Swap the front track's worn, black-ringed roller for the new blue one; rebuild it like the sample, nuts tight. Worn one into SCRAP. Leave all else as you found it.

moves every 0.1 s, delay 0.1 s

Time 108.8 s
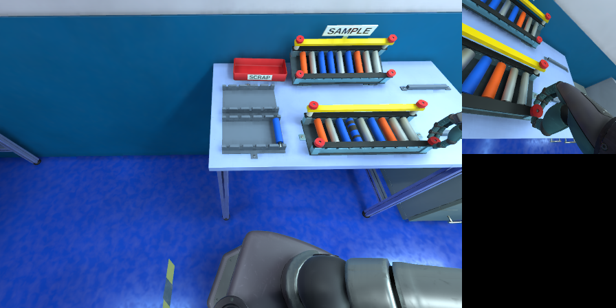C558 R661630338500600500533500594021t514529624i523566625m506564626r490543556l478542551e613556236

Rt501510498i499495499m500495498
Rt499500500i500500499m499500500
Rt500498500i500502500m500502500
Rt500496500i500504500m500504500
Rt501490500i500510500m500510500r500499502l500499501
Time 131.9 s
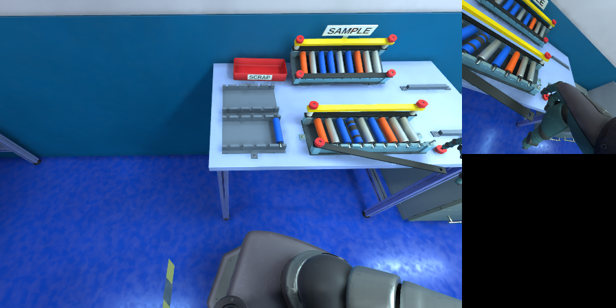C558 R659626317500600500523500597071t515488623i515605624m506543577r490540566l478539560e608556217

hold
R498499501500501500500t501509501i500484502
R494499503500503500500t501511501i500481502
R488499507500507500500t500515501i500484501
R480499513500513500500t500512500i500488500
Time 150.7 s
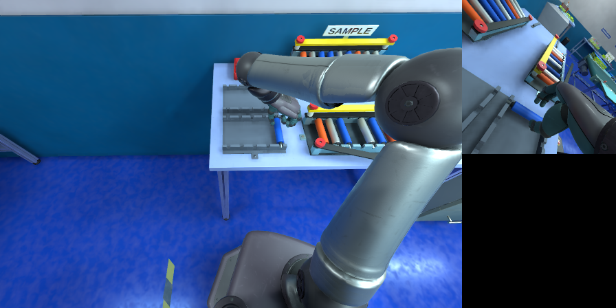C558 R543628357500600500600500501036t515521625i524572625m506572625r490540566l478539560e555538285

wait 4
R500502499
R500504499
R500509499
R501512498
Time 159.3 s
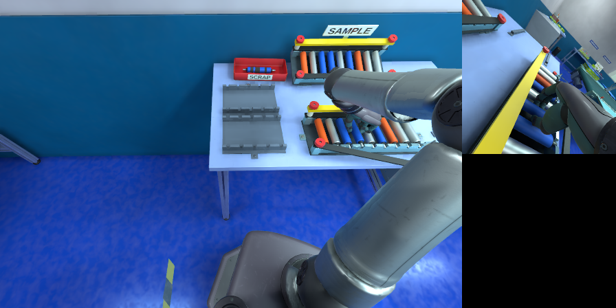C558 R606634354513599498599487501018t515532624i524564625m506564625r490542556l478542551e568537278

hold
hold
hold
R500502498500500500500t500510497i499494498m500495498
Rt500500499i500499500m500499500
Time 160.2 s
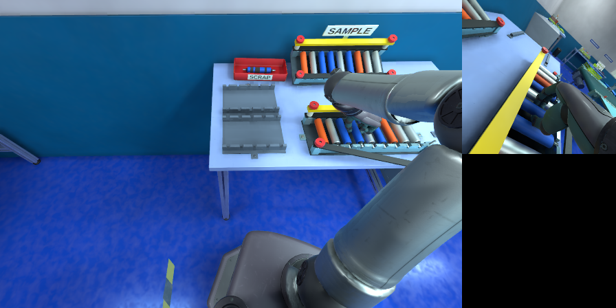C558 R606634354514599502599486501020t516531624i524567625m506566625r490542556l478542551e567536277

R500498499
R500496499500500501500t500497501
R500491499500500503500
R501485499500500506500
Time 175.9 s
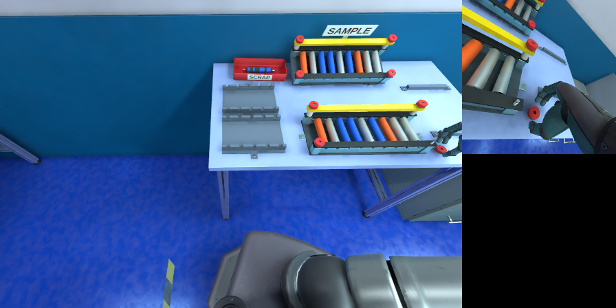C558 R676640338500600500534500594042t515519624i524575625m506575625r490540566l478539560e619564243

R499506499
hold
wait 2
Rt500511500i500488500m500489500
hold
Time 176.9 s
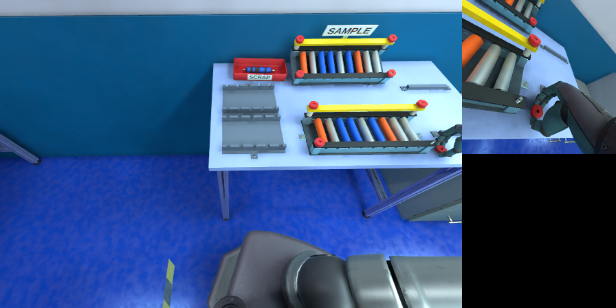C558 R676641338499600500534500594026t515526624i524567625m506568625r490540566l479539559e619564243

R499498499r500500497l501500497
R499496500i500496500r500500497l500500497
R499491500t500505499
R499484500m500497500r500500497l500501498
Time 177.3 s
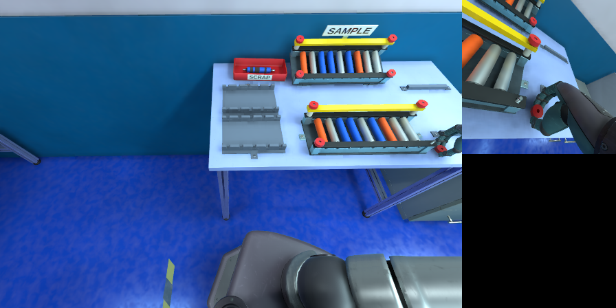C558 R676641338499600500534500594024t515528624i523566625m506567624r490540561l479539555e619564243

R499475499t500506499l500501498
R499467499
R497462499t500507499i500496499m500496499r500501498l500501499
R492462499
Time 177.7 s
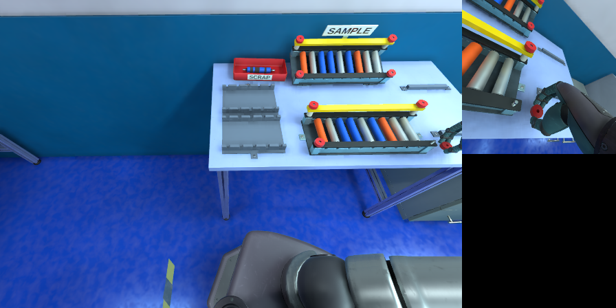C558 R676635338500600500534500594023t515528624i524566626m506567625r490540559l479540553e618562243

R484469500
R473477500r499501499
R466487500
R464494500
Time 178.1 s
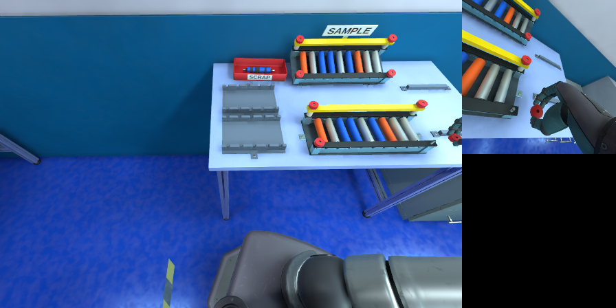C558 R672625338500600500534500594023t515528624i524566625m506567625r490541558l478541553e613556242

R469500500
R477504500e493493494
R487505499e498498495
Re500500496
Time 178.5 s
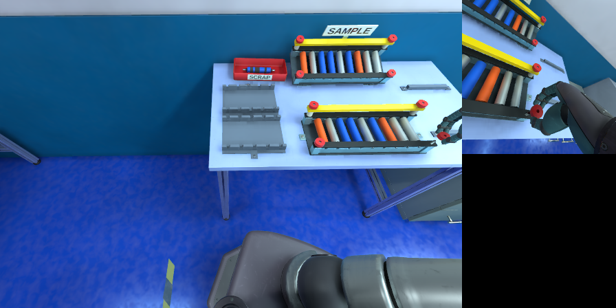C558 R662624339500600500534500594023t515528624i524565625m507567625r490542557l478541553e608551240

hold
hold
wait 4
R498500500
R498501500
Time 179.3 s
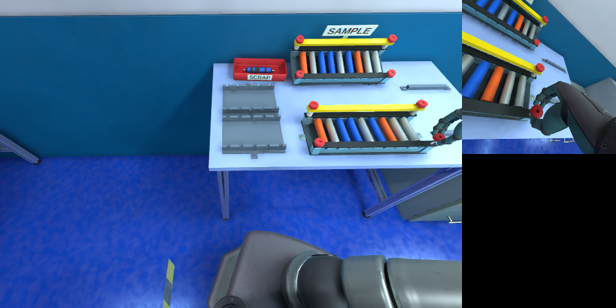C558 R661625338500600500534500594023t515528624i524565625m507567625r490542557l478541553e608551240

R498502500
R498503500
R498504500
R499504500
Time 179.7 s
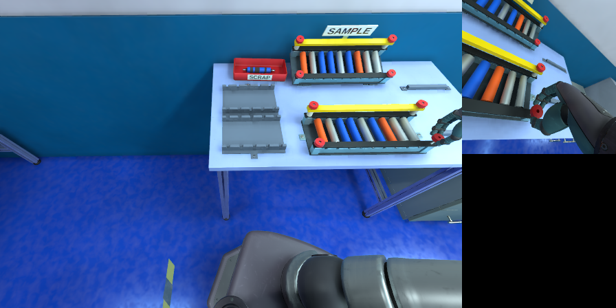C558 R661626339500600500534500594023t515528624i524565625m507567625r490542557l478541553e608551240

R499504499
R499505499
R499506499
R499506499t501507498i499497499r500501500
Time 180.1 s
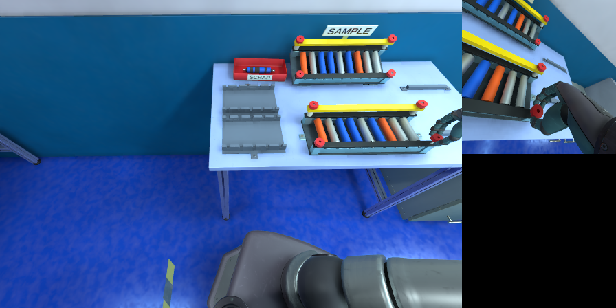C558 R661627339500600500534500594023t515528624i524565625m506566625r490542557l478541553e609551240

hold
hold
hold
hold
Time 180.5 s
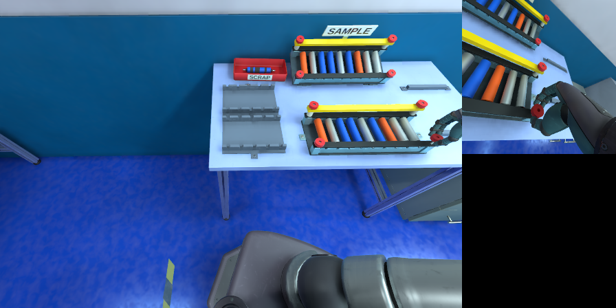C558 R661628339500600500534500594023t515528624i524566625m506566625r490542558l478541553e609551240

R499503499
hold
R499499499t500504500i500498500m500498500
Rt501500500i500500501m500499500
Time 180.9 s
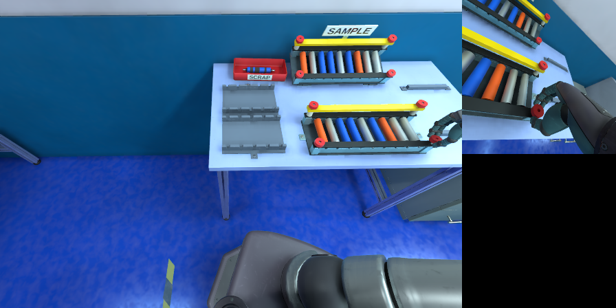C558 R661629339500600500534500594023t515528624i524566625m506567625r490542558l478541553e609552240

R500498499t500498500i500502500m500502500
hold
hold
hold
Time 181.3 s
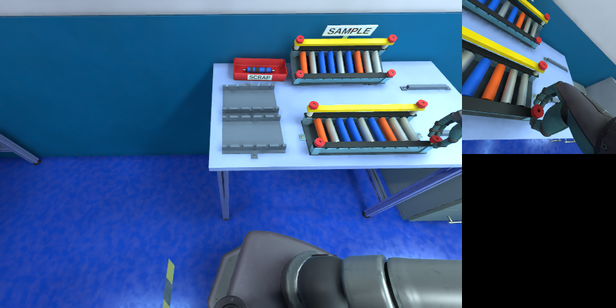C558 R661628339500600500534500594027t515526624i524567625m507568625r490542558l478541553e609552240

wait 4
Rt500494500i500507500m500506500r500500502l500500502
Rt500493500r500500503l500499504
Ri500506500m500506500r500500504
Rr500498505l500500503
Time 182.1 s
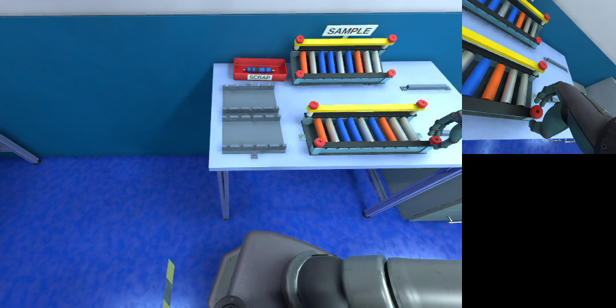C558 R661628339500600500534500594039t515520624i524574625m507574625r490542561l478540556e609552240

Rl500500502
Rr500498503
R506500500r500500502l501500501
R519501503501499499500r500500502l501500501
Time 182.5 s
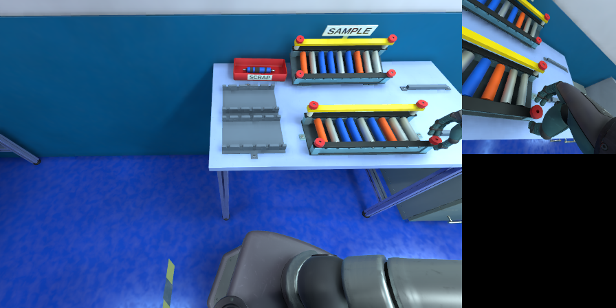C558 R661628339500600500534500594041t515519624i524575625m507575625r490540565l478540558e609552240

R526501511
R526501522
R516501525l500499501
R504500518
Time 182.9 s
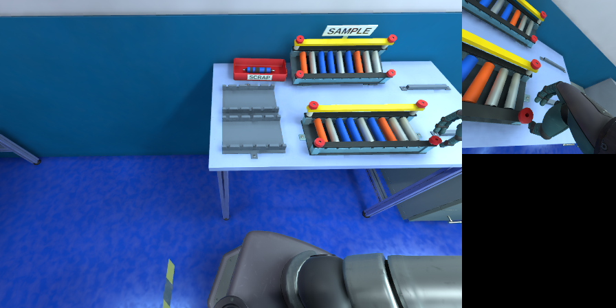C558 R669629343500600501533499594041t515519624i524575625m507575625r490540566l479540559e613556243

R494499503
R489499488
R484499481500500500500
R477500483
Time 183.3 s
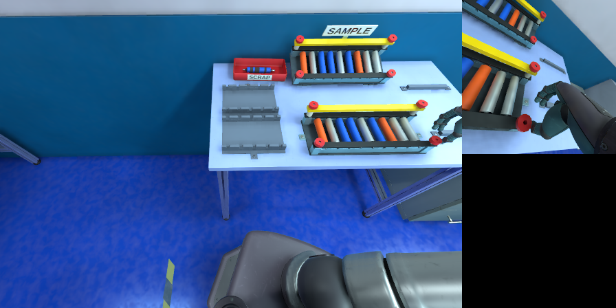C558 R668629344500600501533499594040t513520624i524575625m507575625r490540566l478539559e614557246

R474499493
R473499506t503499500
R480499518t504501500
R490499525t504503500
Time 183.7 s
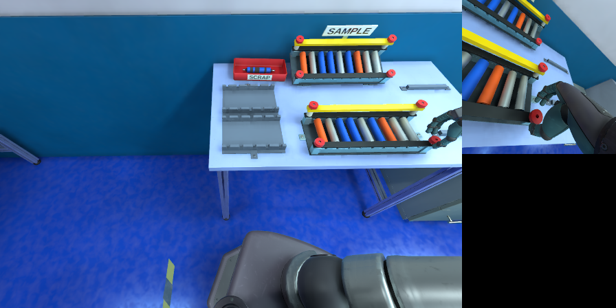C558 R660629343500600500533500595045t515515624i524575625m507575625r490540566l478539559e609552244

R504499525
R517499520t501506500
R524500507t499505500
R526500493t496504500
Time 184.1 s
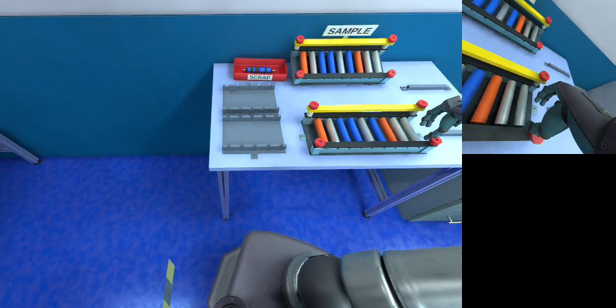C558 R662629350500600500533500594041t520519625i524575625m507575625r490540566l478539559e611554248

R520500479t495501500e508508486
R509501471t493496500e502501478
R494501471t494491501e495494476
R480502478t497488501e489488480
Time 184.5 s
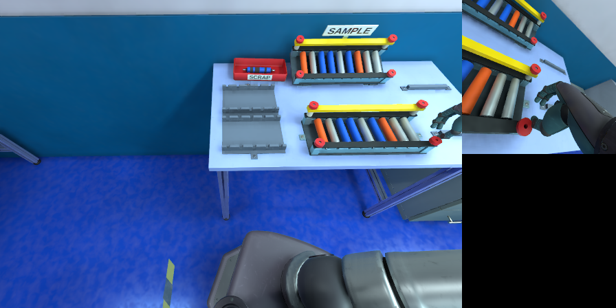C558 R667629345500600500533500594032t513528623i524575625m507575625r490540566l478539559e613557247

R473500491t500489501
R473500505t503492500
R480499516t505496500
R490500524t505500500
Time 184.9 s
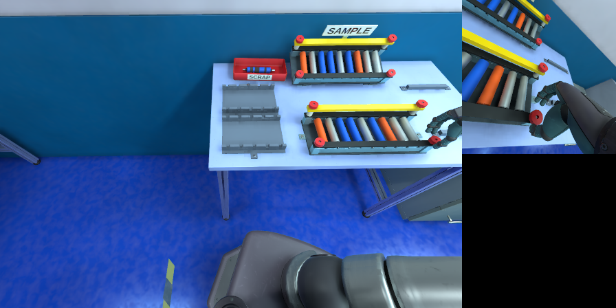C558 R660629343500600500533500595048t512512624i524575625m507575625r490540566l478539559e610552244

R504499524t504503500
R517499520t502505500
R525499507t500507500
R527499493t496507500
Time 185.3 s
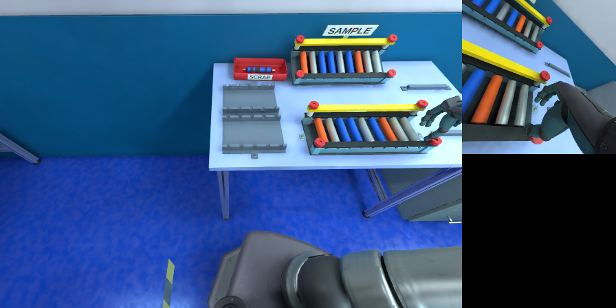C558 R663629350500600500533500594044t522516624i524575625m507575625r490540566l478539559e612555249

R521500478t493504500
R509501470t491498500
R495502470t492492501
R480502477t496488502
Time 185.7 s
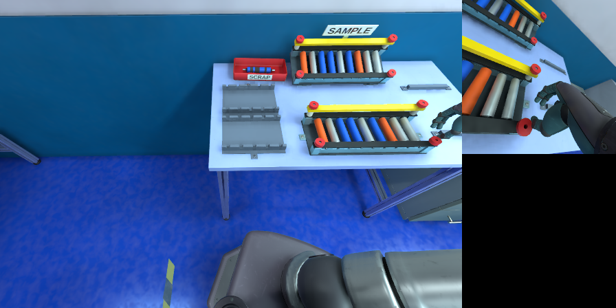C558 R667629345500600500533500594032t513528623i524575625m507575625r490540566l478539559e613556247

R474500491t500490501
R473500505t503493501
R480499517t504496500
R491500524t505500500
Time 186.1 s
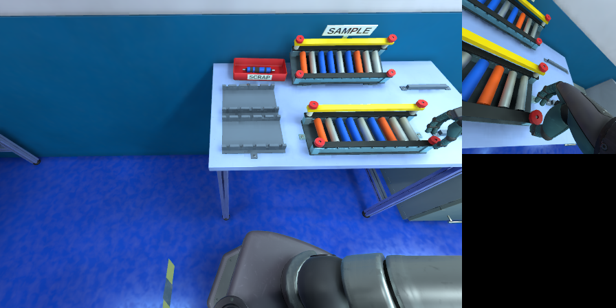C558 R661629342500600500533500594046t511514625i524575625m507575625r490540566l478539559e610552243

R504499524t504503500e509510519
R518499519t503506500
R525499507t500507500
R527499492t496507499
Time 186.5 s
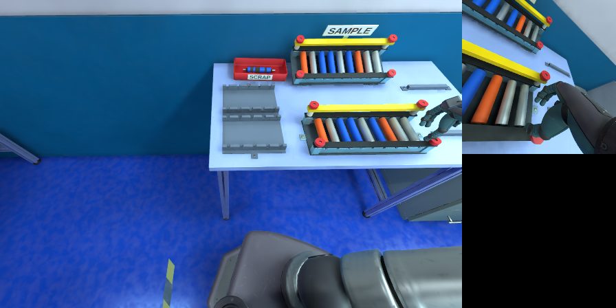C558 R663629350500600500533500594043t521517625i524575625m507575625r490540566l478539559e612555249

R521500479t493504499
R509501470t492498500
R495502470t493492501
R481502477t497488502
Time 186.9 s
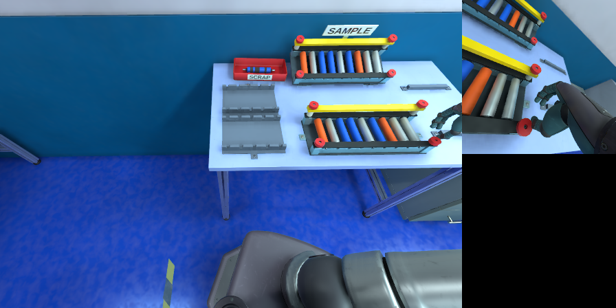C558 R667629344500600500533500594034t512526623i524575625m507575625r490540566l478539559e613556245

R474500491t500489501
R473500505t503493501
R477499511t504496501
R480500508t505500500
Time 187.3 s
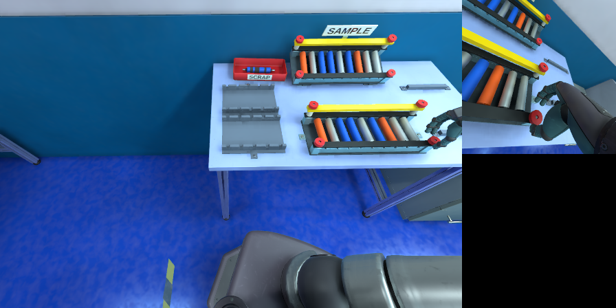C558 R660630343500600500533500595047t512513625i524575625m507575625r490540566l478539559e609552244

R491499497t504502500
R505498484t502504500
R513498479500490500500t501504500
R512498484500471500500t500503500e533537476
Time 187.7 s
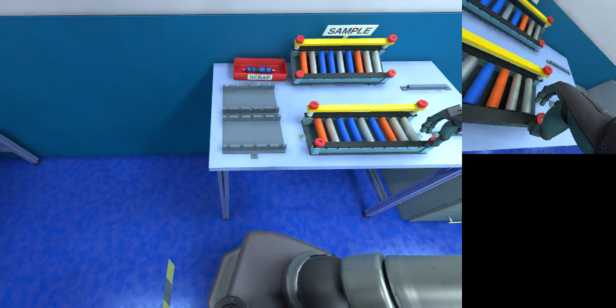C558 R659629340500600500531500595043t515517625i524575625m507575625r490540566l478539559e609551241

R506499491500453500500e546556483
R503499496500442500500e548564499
R501499497501449500500e537554510
R500499498501466500500
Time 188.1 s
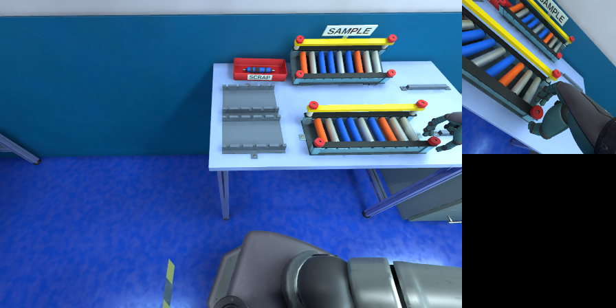C558 R661629339500600500485500599042t515518625i524575625m507575625r490540566l478539559e619564238

hold
hold
hold
hold
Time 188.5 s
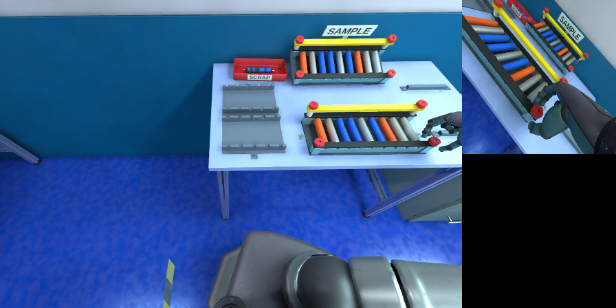C558 R661629338500600500465500594042t515518625i524575625m507575625r490540566l478539559e625573240

R485500502
R473500506
R468500517
R475499527
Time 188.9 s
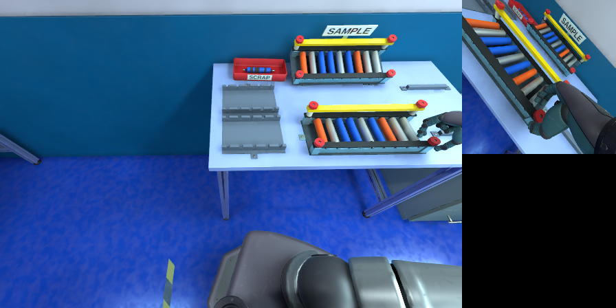C558 R655629340500600500465500594042t515518625i524575625m507575625r490540566l478539559e623570240

R492500535
R507500534
R513499522
R512499508
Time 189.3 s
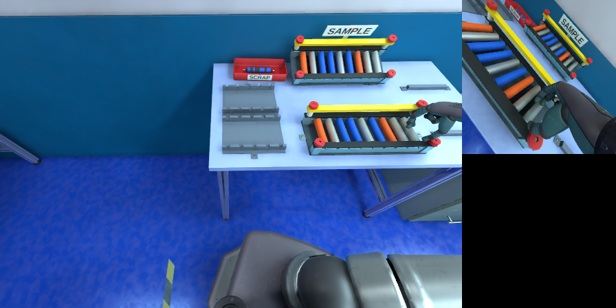C558 R655630350500600500465500594042t516518625i524575625m507575625r490540566l478539559e624572249

R516499497t498501500
R521499491t499500500
R522500484
R517501476
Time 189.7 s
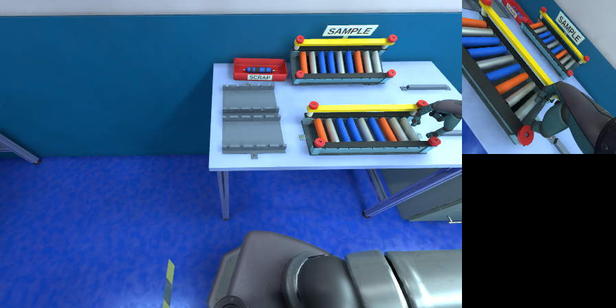C558 R660629349500600501465500594035t514525624i524575625m507575625r490540566l478539559e625575250

R505501471t500491501e501499477
R493500471t502491501e499495472
R490499476t505492500
R494498482t505496500
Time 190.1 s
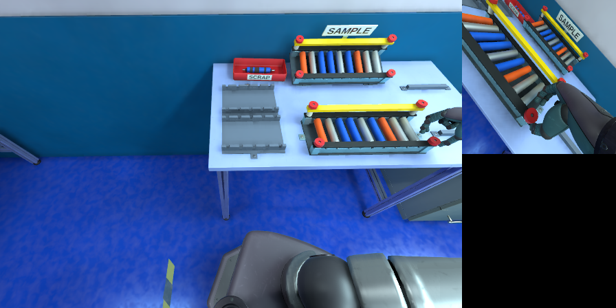C558 R661630342500600500465500594043t512517625i524575625m507575625r490540566l478539559e625574245

Rt503500500
Rt500503500
Rt499504500
hold
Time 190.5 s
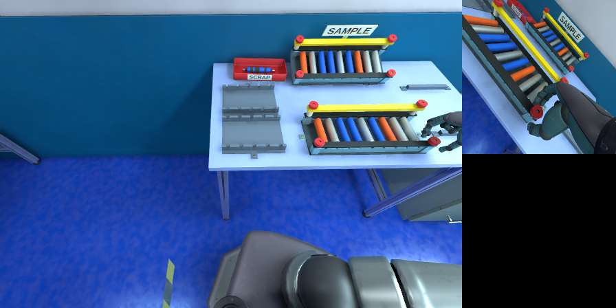C558 R661630339500600500465500594043t516517624i524575625m507575625r490540566l478539559e625573241

hold
R499499499
Rt500512500i500488500m500488500
hold
Rt500505500i500495500m500495500
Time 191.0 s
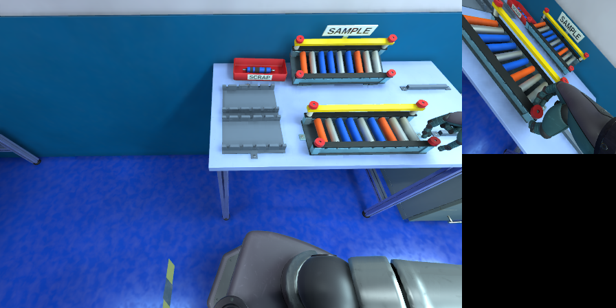C558 R661630338500600500465500594026t515526625i524566626m507567626r490540566l478539559e625573241

Rt501513497i499494499m499494498r500500499l501500499
Rt503528490i498487496m499487494r500500497l501500497
Rt505541480i497480492m499480490
R499499500500503500500i497481492r500500497
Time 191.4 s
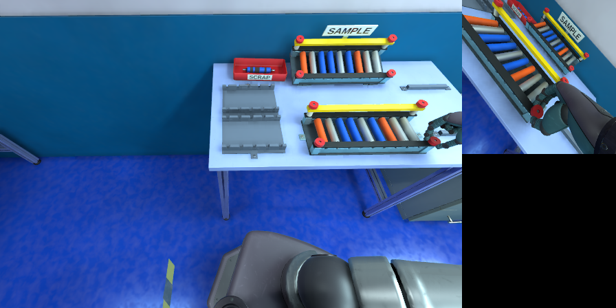C558 R661630338500600500465500594021t516529624i524564625m506566625r490540564l479539558e625573241

R499499500500508500500t504537483i497481493m499480492r500500497l501501498
R499499500500518500500t503534485i497482494m499482493l501501498
R499499500500530500500t502531487i497484495m499484494r500500497l500501498
R499499499500540500500t501526490i498487496m500487495r500500497l500500498
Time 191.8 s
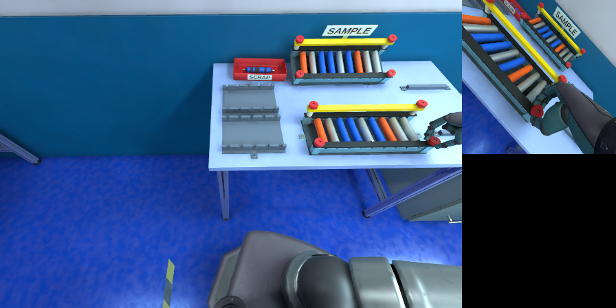C558 R661630338500600500475500597019t516530624i524563625m506565625r490540561l479540555e624571239

R499499499500547500500t500520493i498491497m500490496l500500498
R499499499500550500500t499516495i499493497m500492497r500501497l500501498
R499500499500552500500t499512497i499494498m500494498l500501498
R499500499500552499500t499511497i499495498
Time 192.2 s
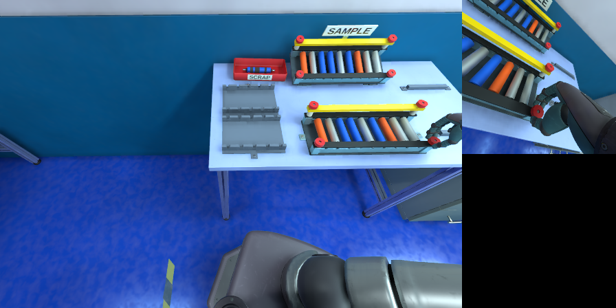C558 R661630339500600499525501597021t515529624i524564625m506565625r490540558l479541552e614557238

R499500499500552499500t500516495i499493498m500491497r500501499l500501499
R499499498500552500500t502521493i498490497m500489496e441465555
R500499498501553500500t503526491i498488496m499486494r500501499
R500498497500553500500t505527490i498488496m499483493r499501499
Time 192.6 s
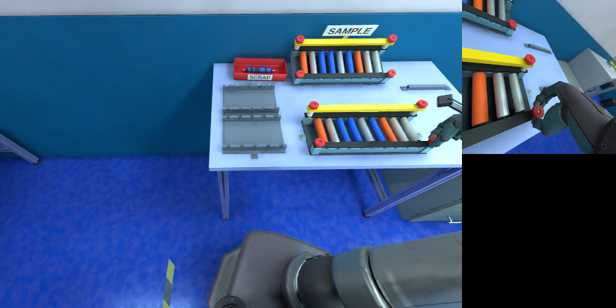C558 R661630339499600500578501563021t512529624i524563625m507567626r490541557l478542551e591540257

R500498497500554499500e464495550
R500498497500551499500r499501499
R500498497499547499500t510525491
R500497497499537499500t514521493i498490497m499485494r500501499
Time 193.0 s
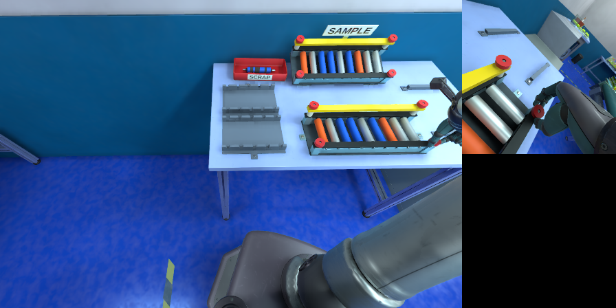C558 R661630338499600501598500519019t505531623i525563625m507567626r489542556l478542551e583538268

Rt519517496i497493498m499488496
R500498497499512500500t513516496r500501500
Rt505515496m499490496
Rt501515496m499492497
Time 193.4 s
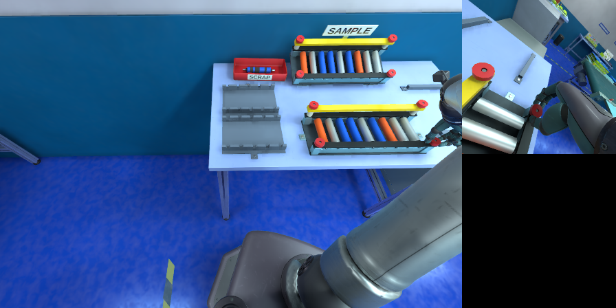C558 R661629338500600500600500494021t518529624i524565625m506565625r490543556l478542551e581540275

Rt500516495
R499499499500501500500t500514496i498491497m500494497
R499499499500505500500t500513497i498492498
R499499499500511500500t500513496
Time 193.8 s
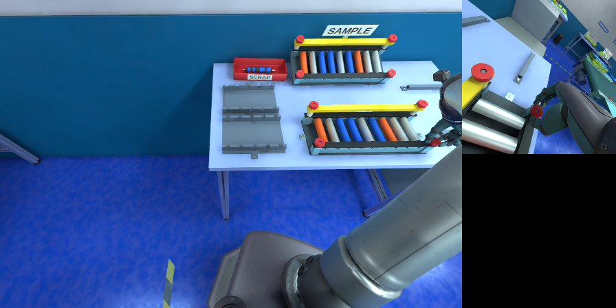C558 R661629338500600500600500492022t517528624i524565625m506565625r490543556l478542551e581540276

R500499499500522500500t500515496i499491497m500493497
R500499499500532500500t501517495i499489497m500491497
R500499499500541500500t502520494i498488497m500490496
R499499498500545500500t503522492i498488496m499489495
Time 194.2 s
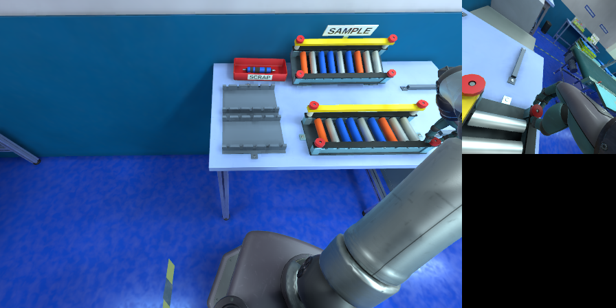C558 R661629338500600500595500469021t515528624i524564625m506565626r490543556l478542551e581542280

R499499498499547500500t504522493m499489495
R499499498499548500500t504516495i498492497m500491496e517534533
R499499498499548500500t503518494i498491497
R499499498499548500500t504519494m500491496
